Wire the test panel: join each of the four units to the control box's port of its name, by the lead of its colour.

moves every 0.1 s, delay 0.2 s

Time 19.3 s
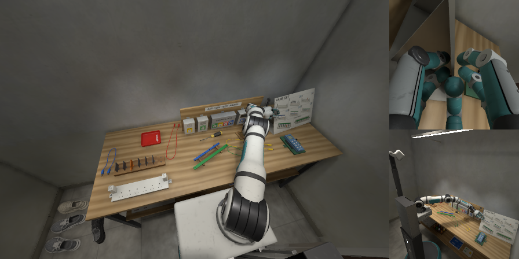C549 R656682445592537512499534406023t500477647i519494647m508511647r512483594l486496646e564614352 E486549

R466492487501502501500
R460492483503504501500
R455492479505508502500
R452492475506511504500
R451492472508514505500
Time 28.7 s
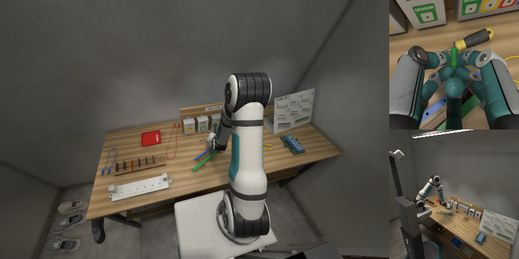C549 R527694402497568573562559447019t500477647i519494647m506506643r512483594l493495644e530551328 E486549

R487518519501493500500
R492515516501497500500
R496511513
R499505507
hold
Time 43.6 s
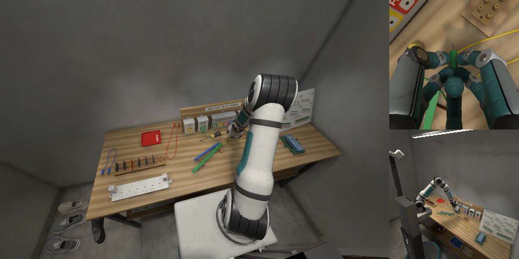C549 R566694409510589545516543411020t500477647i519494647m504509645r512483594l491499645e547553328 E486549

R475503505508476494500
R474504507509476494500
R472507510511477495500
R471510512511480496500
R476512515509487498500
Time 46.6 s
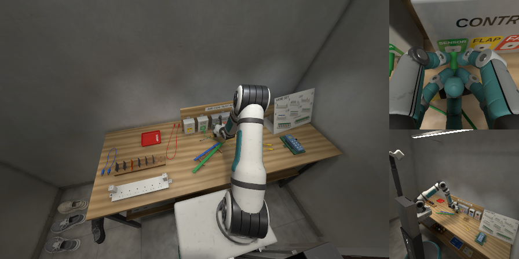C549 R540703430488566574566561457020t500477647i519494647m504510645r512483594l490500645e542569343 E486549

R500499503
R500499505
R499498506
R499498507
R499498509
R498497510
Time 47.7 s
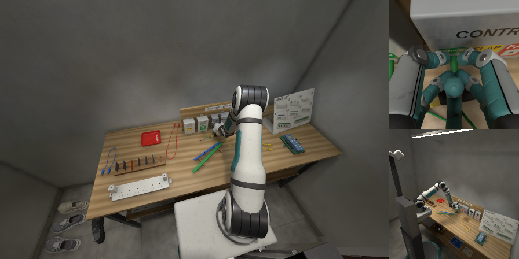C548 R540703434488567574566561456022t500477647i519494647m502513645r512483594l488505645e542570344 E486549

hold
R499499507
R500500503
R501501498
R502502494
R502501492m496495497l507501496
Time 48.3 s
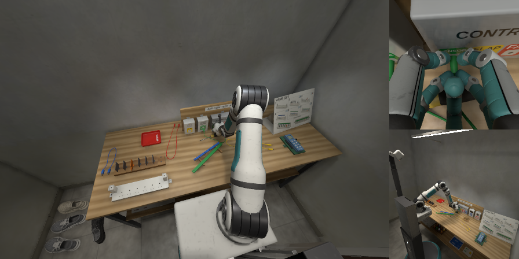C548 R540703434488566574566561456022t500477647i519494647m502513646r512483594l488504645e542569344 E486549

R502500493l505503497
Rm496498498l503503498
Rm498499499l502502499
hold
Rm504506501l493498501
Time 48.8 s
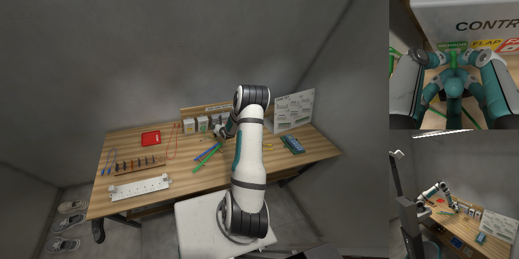C549 R541703431488565575566561457019t500477647i519494647m502508645r512483594l491501644e543569343 E486549

hold
hold
Rm504503501l496498501
Rm502500501l500498501
Rm501499501l502498501
Rm500498501l502498501
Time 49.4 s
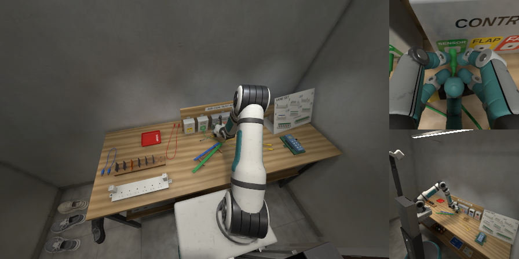C549 R541703431488566575566561457023t500477647i519494647m507513645r512483594l485499645e543569343 E486549

Rm500498500
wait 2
R502489494
R503477489499500500500
R505467482495500499500
R507464476491501498500
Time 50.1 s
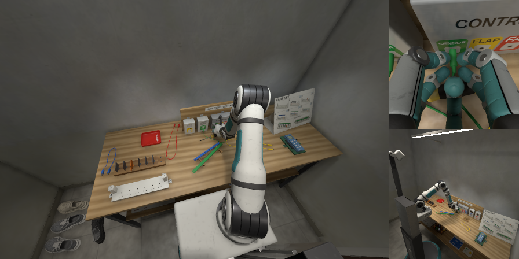C549 R541702430488566575566561457023t500477647i519494647m508512646r512483594l486496647e543568342 E486549

R511463473487504497500
R516466474485509497500
R524472479487515498500
R529479484489520500500
R530485490491524502500
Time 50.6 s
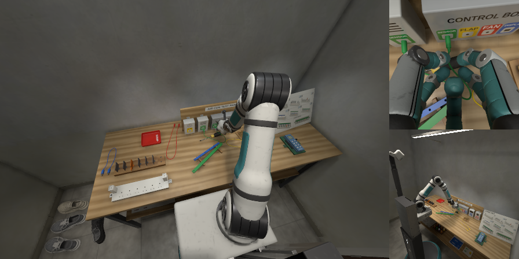C549 R546684418495578563565550443023t500477647i519494647m508512646r512483594l486496647e541549325 E486549

R529489494494526503500
R527492495496527503500
R526493496497527503500
R525495497498527502500
R524498496499527502500
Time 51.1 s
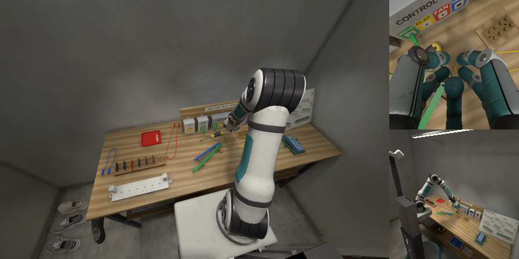C549 R561677412515586548531542415023t500477647i519494647m508512646r512483594l486496647e541544318 E486549

R523499497500527502500
R523501497500527502500
R524503496500527501500
R524504496500527500500
R524505496501527499500
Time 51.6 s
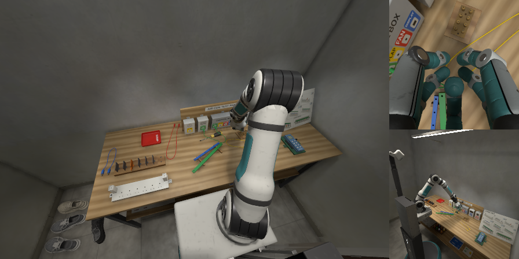C549 R575677410532588534484541410023t500477647i519494647m508512646r512483594l486496647e542546321 E486549

R524507497501526498500
R525509496501526496500
R527511496501526493500
R530514496500523488500
R531517496498520484500
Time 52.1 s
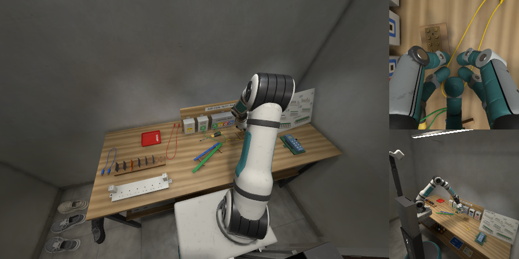C549 R588680407547587515444543430023t500477647i519494647m508512646r512483594l486496647e544553328 E486549

R530519496497515482500
R528519497496509481500
R523517497497504487500
R518515497499501494500
R511508497
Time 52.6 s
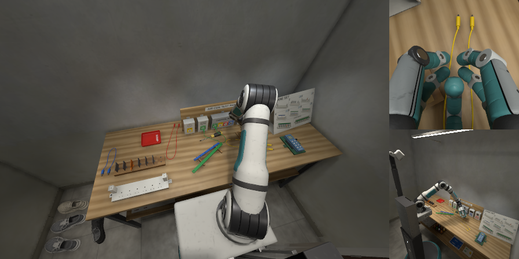C549 R605689405571570493437558448023t500477647i519494647m508512646r512483594l486496647e547569342 E486549

hold
hold
R499499499
hold
hold
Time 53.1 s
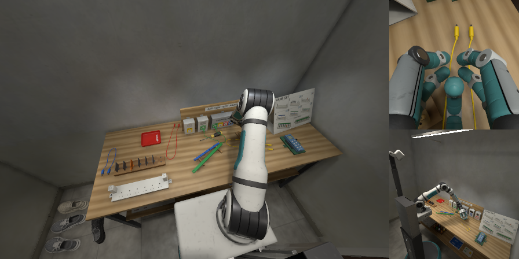C549 R610693404574566492440561448023t500477647i519494647m508512646r512483594l486496647e549574345 E486549

R508505498
R517511496500500499500
R524515495
R527518495
R528520494500501500500
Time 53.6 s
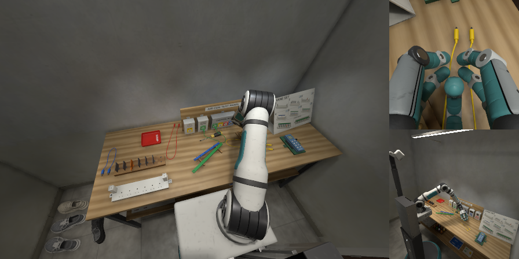C549 R615697403575566492441561448023t500477647i519494647m508512646r512483594l486496647e551576345 E486549

R528520494
R525520495
R522519496
R518517496500500499500
R515515496
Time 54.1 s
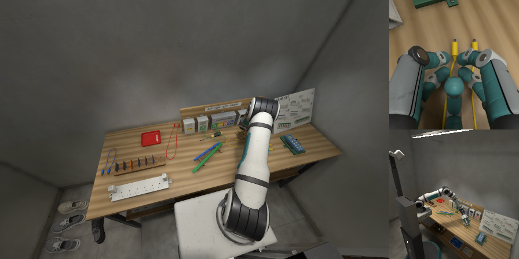C549 R629708401575566491440561448023t500477647i519494647m508512646r512483594l486496647e560586347 E486549

R510513498
R506509498
R503504498
hold
Rm501502501l499501501
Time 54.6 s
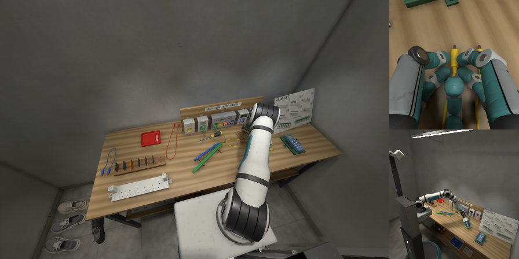C549 R636715400575565490440561448022t500477647i519494647m508511646r512483594l487495646e564593348 E486549

Rm501503502l498501502
Rm495494498l507504498
Rm491488491l514506491
Rm491489491l512505491
hold
R499499499m493495495l507505495
hold
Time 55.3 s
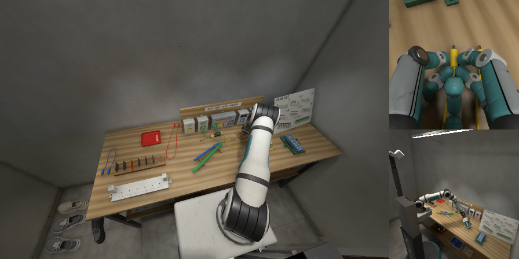C549 R636715400575565490440561448019t500477647i519494647m506506644r512483594l493496644e565594348 E486549

Rm493496495
hold
hold
hold
hold
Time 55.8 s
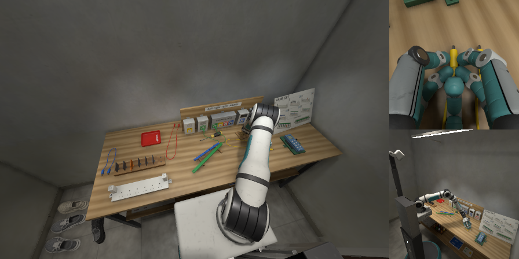C549 R636716400575565490440561448019t500477647i519494647m506506644r512483594l492497644e565594348 E486549

hold
R499498499
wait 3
Rm491489491l513505491
hold
hold
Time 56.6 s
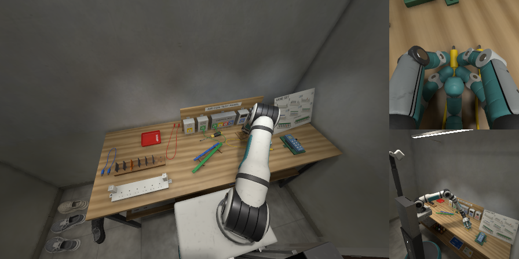C549 R636715400575565490440561448019t500477647i519494647m506507644r512483594l492497644e565594348 E486549

Rm490492492
Rl511507492
hold
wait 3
R499487500
R497473500500499500500
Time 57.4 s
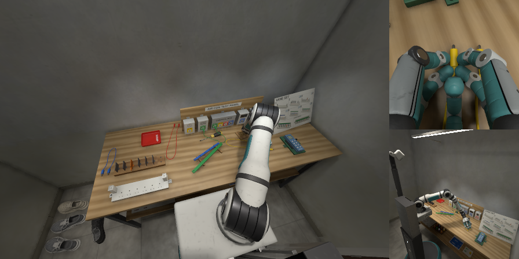C549 R636715400575565490440561448019t500477647i519494647m507505643r512483594l493496644e565594348 E486549

R495460500500496500500
R492453500500493500500
R489445501500491500500
R486441502500489501500
R485439502500487501500
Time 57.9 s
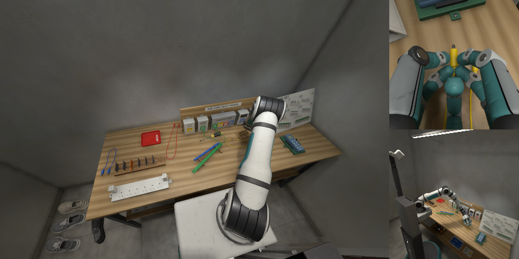C549 R634700400576565495444561445019t500477647i519494647m507505643r512483594l493496644e562580344 E486549

R484439502499486500500
R480441503499485500500
R474444504499484500500
R465451503500483500500
R457458503500482501500
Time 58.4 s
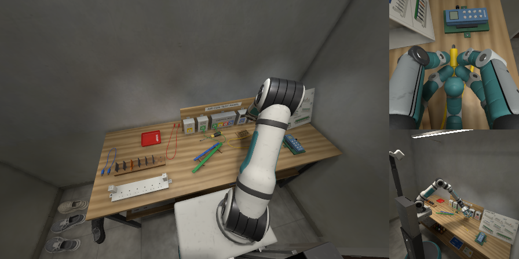C549 R625669403574566513459561432019t500477647i519494647m507505643r512483594l493496644e553555328 E486549

R449469503499481501500
R444480503499481501500
R441491503499481500500
R441497502500480500500
R440502502500480501500
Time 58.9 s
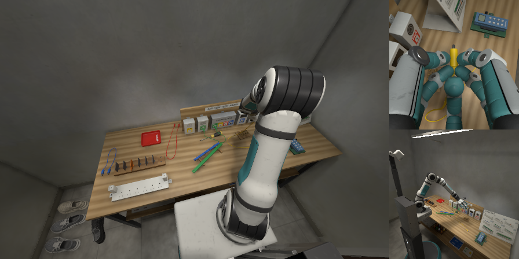C549 R600649406565566537484559421019t500477647i519494647m507505643r512483594l493496644e542540309 E486549

R440503502499480502500
R440504502499479501500
R440504502500479501500
R441507502500480501500
R442510501499480501500
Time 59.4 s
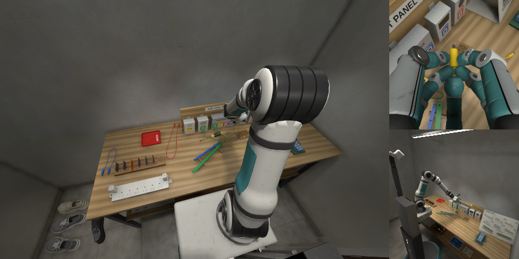C549 R567649409547567557514558420019t500477647i519494647m507505643r512483594l493496644e534535301 E486549

R444515499499480501500
R447519498500481501500
R452524496500483501500
R457526495500485502500
R461530494499485502500
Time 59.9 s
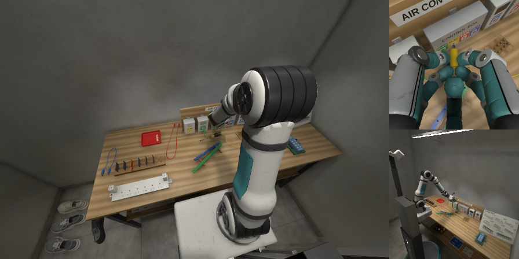C548 R535656410523568570542558430019t500477647i519494647m507505643r512483594l493496644e529536301 E486549

R462533493499485501500
R462538492500486501500
R462543491500486501500
R463544492500487501500
R467542495500488501500
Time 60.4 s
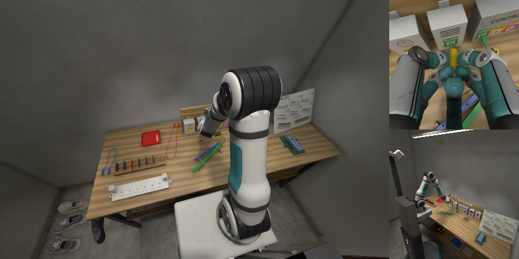C549 R512674407503569572558558443019t500477647i519494647m507505643r512483594l493496644e522542313 E486549

R472538499500490501500
R476534503500492501500
R482529507500495500500
R488524511500497500500
R493517512
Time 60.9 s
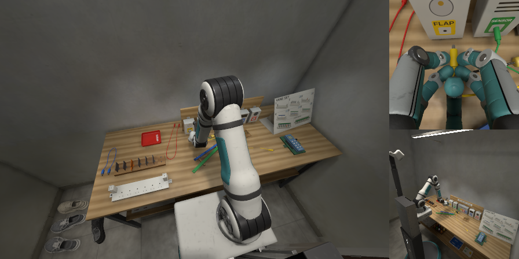C549 R494696406488569571568558455019t500477647i519494647m507505643r512483594l493496644e513556330 E486549

R497512511
R500505507
R501501502
hold
hold
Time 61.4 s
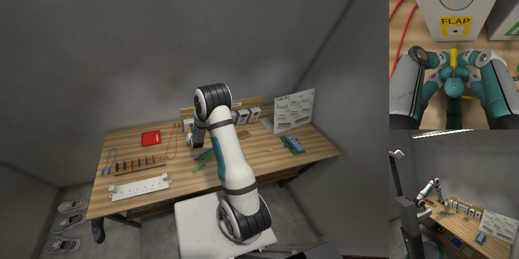C549 R490705412486569571569558457019t500477647i519494647m507505643r512483594l493496644e510565337 E486549

hold
hold
R502498500
R503499500
hold
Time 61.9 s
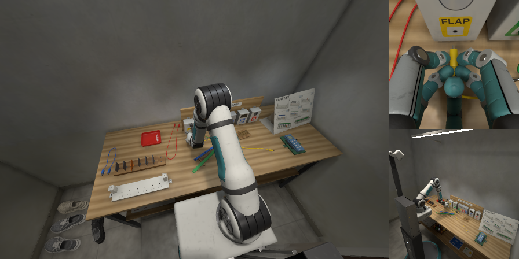C549 R490705412486569571569558457019t500477647i519494647m507505643r512483594l493496644e510565337 E486549

hold
hold
R500498503502500501500
R500497506503501501500
R500497507503501501500
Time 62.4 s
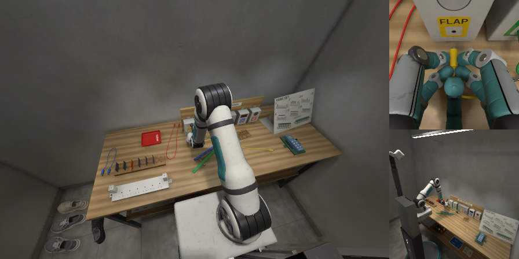C549 R491705412486569571569558457019t500477647i519494647m507505643r512483594l493496644e510565337 E486549

R499498506503500501500
R500498505502500501500
R500499504
R500499503
R500499503
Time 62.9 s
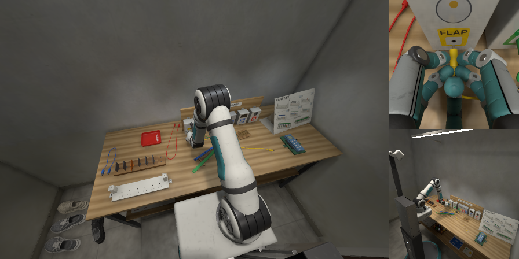C549 R490704415485566574568561460019t500477647i519494647m507505643r512483594l493496644e510567338 E486549

R500499503
R501499503
R500499503
R500498503
R500498504
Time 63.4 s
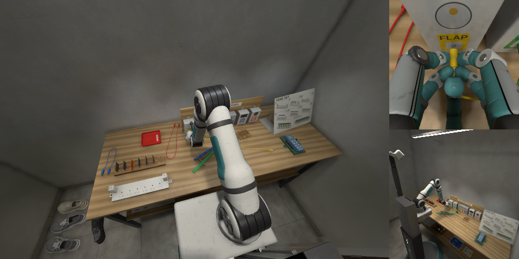C549 R489704417485566574568561459019t500477647i519494647m507505643r512483594l493496644e510567339 E486549

R500498505
hold
hold
hold
R499499504
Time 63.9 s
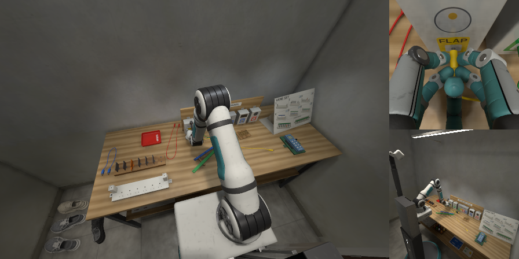C549 R489704419485566574568561459019t500477647i519494647m506506644r512483594l492498644e510567339 E486549

R498498506
R498498508
R498497509
R498497510m493488491l514503491
R498497510
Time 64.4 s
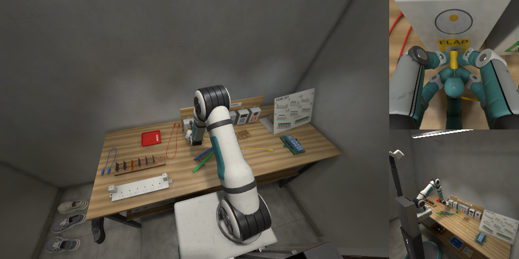C548 R489705420486566574568561459020t500477647i519494647m505508644r512483594l491499644e509568340 E486549

R499496510l513502492
R498496511m494490493l510502494
R498497511
hold
hold
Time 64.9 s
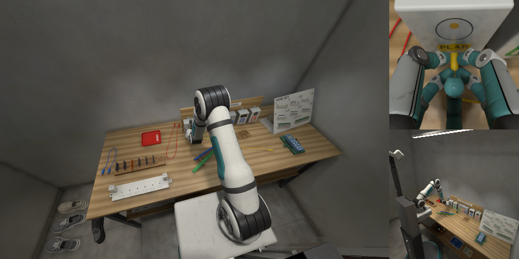C548 R488704422486567573568560459021t500477647i519494647m504510644r512483594l491501644e509568340 E486549

R500499505
R501500500
R502501495
R503501493
R502500494m493492494
